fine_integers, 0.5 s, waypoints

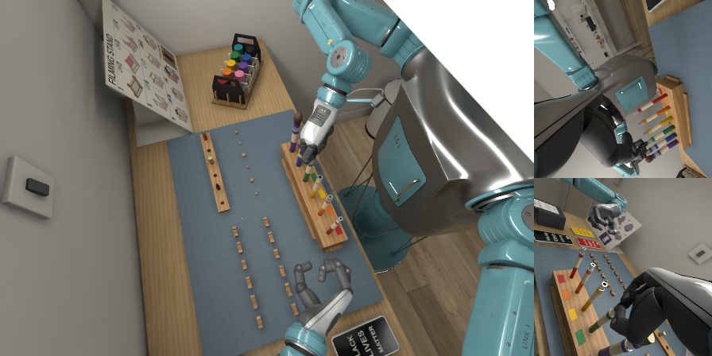R 411 -2 182, -1 13 -99, 74 66 7, 2, tips 19 35 105, 19 58 107, 6 45 62. L 453 242 204, 7 -95 -31, 100 7 0, 12, tips 17 -28 107, 18 -66 107, 6 -43 74. Base. Camera 560 313 717, -5 -45 -89, -99 11 0
41061,-221,18212,-12521,-28074,-1696,201,1903,3455,10454,1942,5789,10691,627,4523,6249,45272,24213,20363,13776,14727,-9984,1162,1720,-2784,10670,1788,-6586,10718,631,-4306,7441,0,0,0

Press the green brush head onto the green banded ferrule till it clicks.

40961,-453,15894,-12456,-27873,-1634,0,1982,4245,10227,2067,4776,10208,630,4526,6239,45356,24210,20310,13774,14734,-9991,1126,1727,-2779,10584,1783,-6594,10723,631,-4310,7456,-12,8,2
